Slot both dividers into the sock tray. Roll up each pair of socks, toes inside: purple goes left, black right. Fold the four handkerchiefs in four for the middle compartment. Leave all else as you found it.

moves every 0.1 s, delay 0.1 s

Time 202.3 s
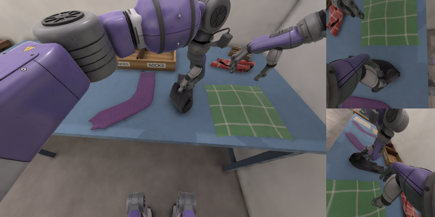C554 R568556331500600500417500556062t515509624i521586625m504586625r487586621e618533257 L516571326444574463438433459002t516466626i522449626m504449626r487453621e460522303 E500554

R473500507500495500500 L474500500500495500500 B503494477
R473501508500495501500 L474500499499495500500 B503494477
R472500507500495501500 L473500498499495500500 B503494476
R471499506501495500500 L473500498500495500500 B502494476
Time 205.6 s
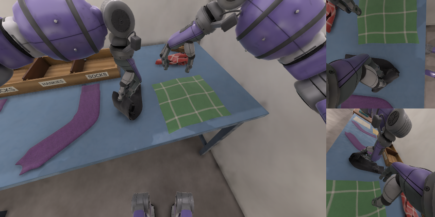C554 R512556339500600500404500527062t515509624i521586625m504586625r487586621e587536290 L464572316453564439461423450002t516466626i522449626m504449626r487453621e415522294 E500554

L500502499489500508500e520489509
L500502499489500508500e521492509
L500503499490500508500e522493509
L500502499492500507500
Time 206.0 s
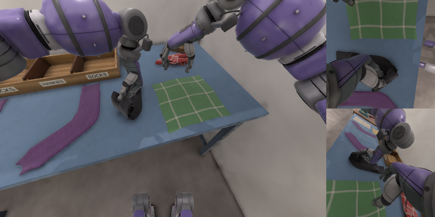C554 R512557339500600500404500527062t515509624i521586625m504586625r487586621e587536290 L464572316447549431470413462002t516466626i522449626m504449626r487453621e421519297 E500554

L500501499495500504500e510496503
L500501499497500502500
hold
hold
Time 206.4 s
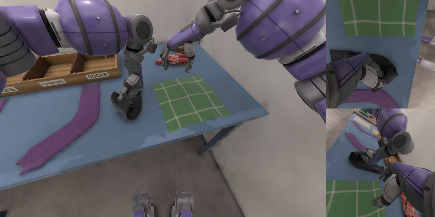C554 R512557339500600500404500527062t515509624i521586625m504586625r487586621e587536290 L464572315444541428475409468002t516466626i522449626m504449626r487453621e427517299 E500554

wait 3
R503503494500501500500 L501500503e504496501
R507506487500503500500 L503501506500499500500e508494502
R511508480500505500500 L506500509500497500500e511496503
R513510476500505500500 L507501512500497500500e513498503
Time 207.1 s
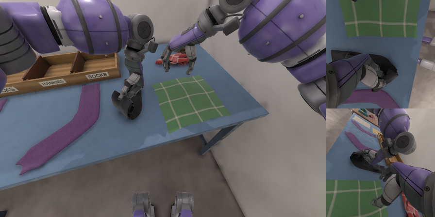C554 R514558335500600500405500530062t515509624i521586625m504586625r487586621e593538287 L465572317445541427476409467002t516466626i522449626m504449626r487453621e430516299 E500554

R513511474500505500500 L507501512500497500500
R514512473500506500500 L507501512500497500500
R514512473499506500500 L507501512500497500500
R513511474499506500500 L507500512500497500500
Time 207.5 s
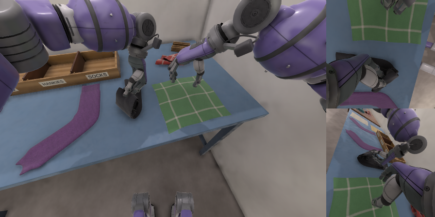C554 R520563324500600501407500538062t515509624i521586625m504586625r487586621e603541277 L468573322449541424477409466002t516466626i522449626m504449626r487453621e436517301 E500554

R510508480500504500500 L506500510500497500500
R507505487500502500500 L504500506
R503503494499501500500
hold
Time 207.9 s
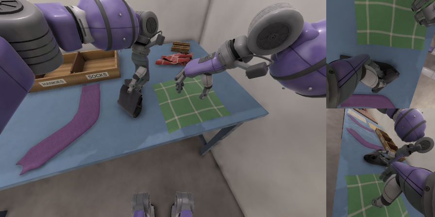C554 R524566316500600500410500543062t515509624i521586625m504586625r487586621e607541272 L470573326452541422478409466002t516466626i522449626m504449626r487453621e439518302 E500554

R500500500
hold
hold
L501502502
L502504503500499500500
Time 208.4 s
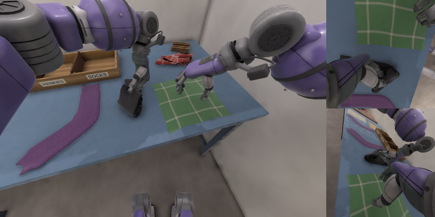C554 R524567316500600500410500543062t515509624i521586625m504586625r487586621e607541272 L470573326452541423478409466002t516466626i522449626m504449626r487453621e440518302 E500554

L503506505500498501500
L504507506500498500500
L504507506501498499500
L503506507502498499500
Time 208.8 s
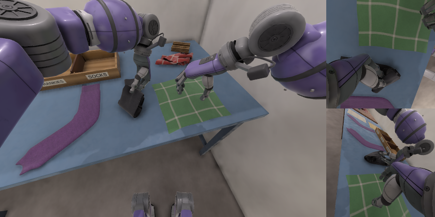C554 R524567316500600500410500543062t515509624i521586625m504586625r487586621e607541272 L472575328453541421479409465002t516466626i522449626m504449626r487453621e442520302 E500554

L504506507503499499500
L504506507504499499500
L503506507504498498500
L503506507505498497500
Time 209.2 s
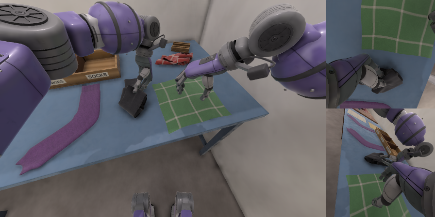C554 R524567316500600500410500543062t515509624i521586625m504586625r487586621e607541272 L474579331456545422478411460002t516466626i522449626m504449626r487453621e444522303 E500554

L502506505506498496500
L500505502507499496500
L499503500506499497500
L500502500505499498500
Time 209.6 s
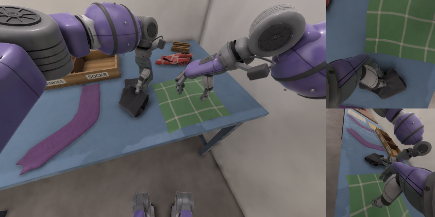C554 R524567316500600500410500543062t515509624i521586625m504586625r487586621e607541272 L474581333461554426475416452002t515466626i522449626m504449626r487453621e439521302 E500554

hold
hold
hold
L497501498501500499500
